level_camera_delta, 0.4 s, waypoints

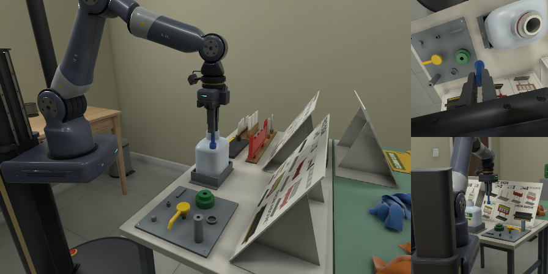R 22 219 650, 0 100 0, 45 0 89, 11. Camera 450, 0 35 93, 100 0 0

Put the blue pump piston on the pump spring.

R504453605500500500490
